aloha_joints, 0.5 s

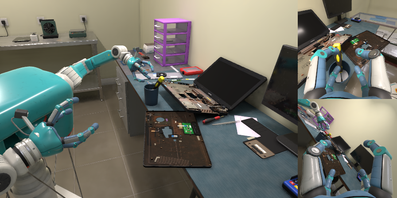R joints 54 35 -16 132 75 -42 92, 415 -17 258, 22 97 12, 98 -22 1, 102, tips 0 -58 123, 57 0 123, 0 57 123, -57 0 123. L joints -46 58 78 128 -72 51 -58, 333 535 174, 89 -18 -42, 15 -75 65, 56, tips 0 34 123, 35 0 123, 0 -35 123, -34 0 123. Torso joints 200. Camera 782 -343 564, -39 79 -47, 89 45 0
[-0.794, 1.015, 1.357, 2.233, -1.252, 0.889, -1.017, 0.44, 0.000, 0.034, 0.123, 0.035, 0.000, 0.123, 0.000, -0.035, 0.123, -0.034, 0.000, 0.123, 0.938, 0.609, -0.274, 2.298, 1.317, -0.733, 1.610, 0.81, 0.000, -0.058, 0.123, 0.057, 0.000, 0.123, 0.000, 0.057, 0.123, -0.057, 0.000, 0.123, 0.200]

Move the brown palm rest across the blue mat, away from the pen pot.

[-0.495, 1.036, 0.961, 2.274, -1.096, 0.650, -1.198, 0.44, 0.000, 0.034, 0.123, 0.035, 0.000, 0.123, 0.000, -0.035, 0.123, -0.035, 0.000, 0.122, 0.751, 0.431, -0.566, 2.071, 1.655, -0.265, 1.141, 0.55, 0.000, -0.045, 0.123, 0.035, 0.000, 0.123, 0.000, 0.035, 0.123, -0.035, 0.000, 0.123, 0.201]
